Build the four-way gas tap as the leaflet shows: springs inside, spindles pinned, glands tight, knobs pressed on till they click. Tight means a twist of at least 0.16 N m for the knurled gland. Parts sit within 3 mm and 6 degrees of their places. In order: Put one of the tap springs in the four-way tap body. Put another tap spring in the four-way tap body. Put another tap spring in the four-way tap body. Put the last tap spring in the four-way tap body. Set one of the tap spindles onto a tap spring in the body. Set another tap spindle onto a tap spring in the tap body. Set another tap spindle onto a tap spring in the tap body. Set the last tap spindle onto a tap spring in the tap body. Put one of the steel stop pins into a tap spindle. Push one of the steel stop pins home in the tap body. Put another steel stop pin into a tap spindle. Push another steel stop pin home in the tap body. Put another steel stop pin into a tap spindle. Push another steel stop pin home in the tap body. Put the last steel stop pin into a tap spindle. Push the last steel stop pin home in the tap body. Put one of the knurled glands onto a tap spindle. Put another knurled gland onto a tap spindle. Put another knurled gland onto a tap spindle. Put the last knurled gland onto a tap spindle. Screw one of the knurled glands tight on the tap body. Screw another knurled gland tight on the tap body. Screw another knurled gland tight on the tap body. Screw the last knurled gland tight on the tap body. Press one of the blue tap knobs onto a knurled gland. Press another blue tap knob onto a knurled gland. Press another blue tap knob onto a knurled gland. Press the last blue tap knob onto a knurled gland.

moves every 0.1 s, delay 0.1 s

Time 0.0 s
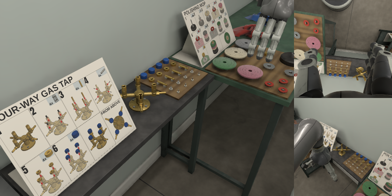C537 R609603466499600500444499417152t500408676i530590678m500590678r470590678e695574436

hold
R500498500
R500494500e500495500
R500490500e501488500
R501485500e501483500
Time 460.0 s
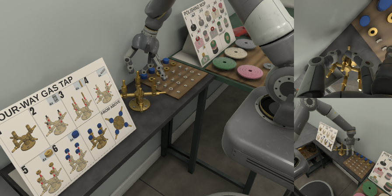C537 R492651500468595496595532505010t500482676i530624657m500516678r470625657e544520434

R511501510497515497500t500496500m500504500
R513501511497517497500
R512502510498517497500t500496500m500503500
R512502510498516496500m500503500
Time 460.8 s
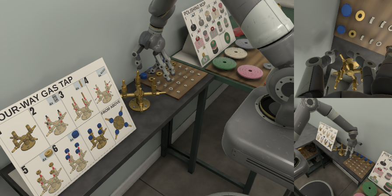C537 R502653509477597501587521455024t500475676i530624657m500523678r470625657e539524433

R506504506498516497500t500498500m500502500
R505504506498516496500
R504505505497516496500t500498500m500502500
R505505506497517496500
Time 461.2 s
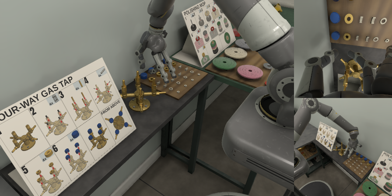C537 R504655511483599502574514434028t500473676i530624657m500525678r470625657e535527433

R505504507498516497500t500498500m500502500
R505504506498516497500
R505505506497516496500t500498500m500502500
R504505506497516496500
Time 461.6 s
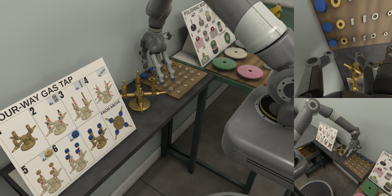C537 R507657514489599502555507417032t500471676i530624657m500527678r470625657e531532433

R504506505497516497500
R504507504497516497500
R503509504497516496500
R501511503498516496500
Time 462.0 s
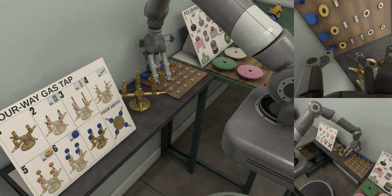C537 R508660516494600499532501405034t500470676i530624657m500528678r470625657e528537435

R501513501498516497500
R501512500498514498500
R500510501498512498500
R500507501498509498500
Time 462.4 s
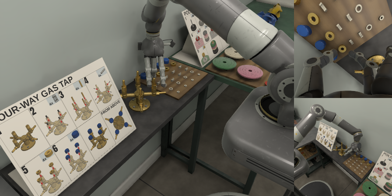C537 R509665517498600497510497401034t500470676i530624657m500528678r470625657e525543436

R501506500499506498500
hold
hold
hold
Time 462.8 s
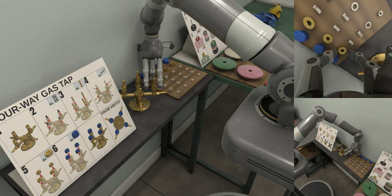C537 R509666517500600496504496400034t500470676i530624657m500528678r470625657e524545437

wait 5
R500501500
R500503500
R499505501
R499506501
R500506500
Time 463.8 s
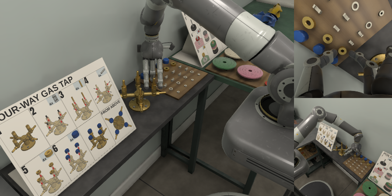C537 R509668517500600496504496400034t500470676i530624657m500528678r470625657e524546438

R500505500
R500505500
R499504500
R499503500
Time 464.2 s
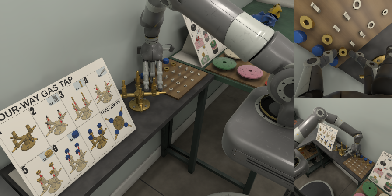C537 R509670517500600496504496400034t500471676i530624657m500528678r470625657e523547438

R500500500t500499500
hold
hold
hold
hold
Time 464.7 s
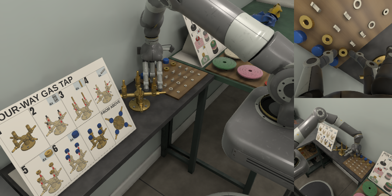C537 R509670517499600496504496400034t500470676i530624657m500528678r470625657e523547438

hold
R500500499
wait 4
Rt500505500m500495500
hold
Rt500505500m500495500
Rt500505500m500495500
Rt500501500m500494500
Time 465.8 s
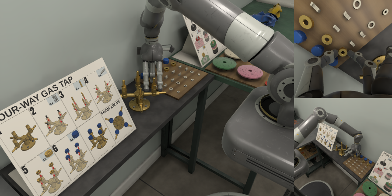C537 R509670517500600496504496400025t500474676i530624657m500522679r470625657e523547438

Rt500503499i500499501m500496498r500498501
Rt500505498i500495505m500492497r500494505
Rt500506497i500493506m500491496r500493506
Rt500507498i500493506m500491497r500492506
Ri500492506r500492506
Ri500492506r500492506
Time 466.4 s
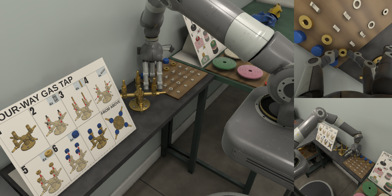C537 R509670517500600496504496400023t500475676i530618663m500521678r470617663e523547438

Ri500492506r500492505
Ri500492505r500492505
Ri500492505r500492505
Ri500493504r500492505
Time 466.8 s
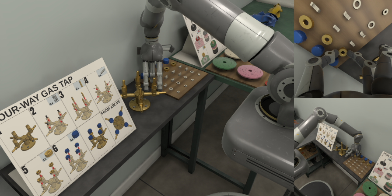C537 R509670517500600496504496400023t500475676i530608670m500522678r470607669e523547438

R500500500i500493504r500492505
R500499500i500494503r500492504
R500498500
R500497500i500496502r500496502
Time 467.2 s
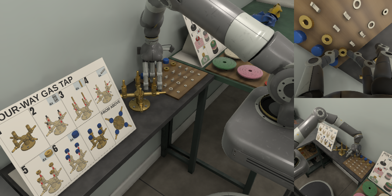C537 R509670517500600496504496400023t500475676i530600674m500521678r470598675e523547438

R500497500i500496502r500497501
Ri500497501m500494498r500500499
Rt500504499i500501499m500494499r500504498
Ri500504498
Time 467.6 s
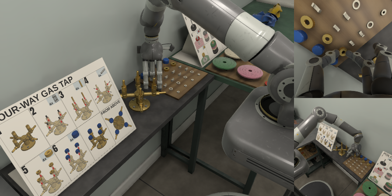C537 R509669517499600496505496400017t500478675i530596676m500518677r470595676e523547438

Rt500504499i500502499m500494498r500502499
Ri500499500m500493498r500498501
Ri500497501r500497502
hold
Rt500504499i500498501r500497501
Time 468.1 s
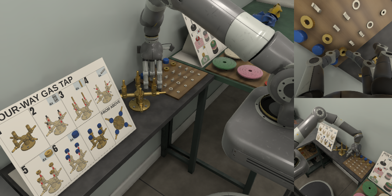C537 R509669517500600496505496400016t500478675i530596675m500518677r470595676e523547438

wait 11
Rt500502500m500496499
R500502500t500501500m500499500
R500503500t500499500m500501500
hold
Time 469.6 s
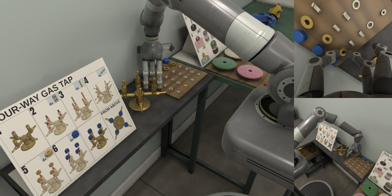C537 R509669517499600496505496400017t500478676i530595676m500518677r470594676e523547438

Rt500498499m500502500
R500503500t500498500m500504501
Rt500497500i500502499m500505501r500502499
Rt500495500i500504498m500508501r500504498
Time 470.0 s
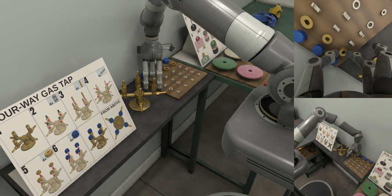C537 R509669517499600496505496400020t500476675i530595676m500519676r470594676e523547438

Rt500495500i500515492m500510501r500516491
Ri500520488m500510502r500520489
Ri500519488m500508502r500517490
Rt500498501i500514490m500501501r500512492
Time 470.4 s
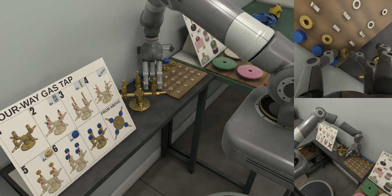C537 R509670517500600496504496400035t500471675i530611667m500530678r470611667e523547438

Ri500510492m500498500r500510492
Rm500496499r500509493
Ri500504497
hold
